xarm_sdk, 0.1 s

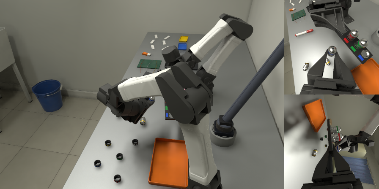R 222 -69 135, 25 94 -22, -4 24 97, 7. L 293 -16 141, -29 -74 -61, -80 54 -28, 23. Camera 153 681 687, 19 -79 -59, -98 -22 -3
right.set_servo_cartesian([222.2, -68.9, 134.7, 103.0, 5.7, 166.7])
right.set_gripper_position(83)
left.set_servo_cartesian([292.5, -15.7, 140.7, -155.4, -48.0, -142.7])
left.set_gripper_position(256)

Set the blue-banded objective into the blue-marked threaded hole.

right.set_gripper_position(0)
left.set_servo_cartesian([283.8, -7.6, 142.7, -164.5, -51.5, -132.9])
left.set_gripper_position(199)
